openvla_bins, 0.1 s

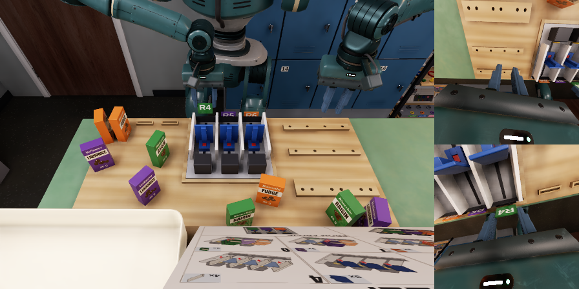R -37 -127 767, 1 64 76, -100 0 1, 45. L 275 -89 602, 1 64 77, -98 -15 15, 21. Base. Camera 1447, -1 -65 -76

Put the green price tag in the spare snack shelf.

127 129 129 129 131 125 86 128 128 128 128 128 128 49 128 128 128
